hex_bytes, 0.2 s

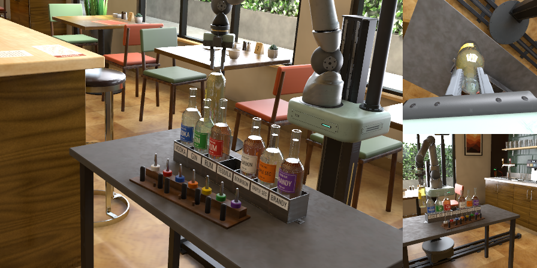R 84 398 1975, 0 100 0, 98 0 -19, 27. Base. Camera 749, 2 32 95, 100 -6 0

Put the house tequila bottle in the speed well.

6CC9227FC8077FB62DFEF800800800
